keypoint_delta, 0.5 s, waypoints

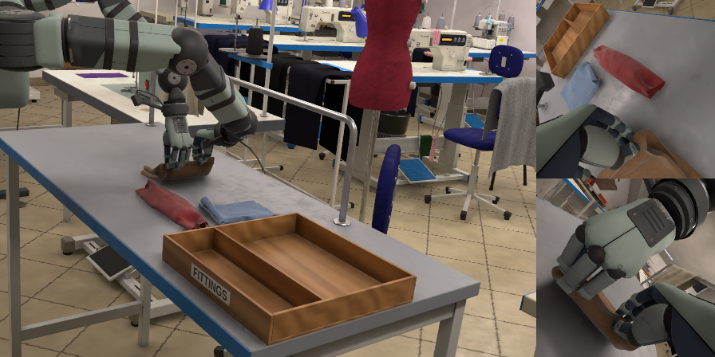R -123 482 1644, -20 94 28, -56 -35 75, 0, tips 14 36 103, 18 49 105, 3 48 105, -11 43 102. L -194 482 1594, -21 94 28, -54 -35 76, 0, tips 12 -35 103, 17 -47 104, 3 -48 105, -10 -45 102. Base. Camera 1354, 3 30 95, 100 -9 0

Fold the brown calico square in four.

R508522489506502493510506487t501508497i499492497m500498499r500501500 L508522489510506487506502493t501490496i500506498m500501499r500500500 B500500500
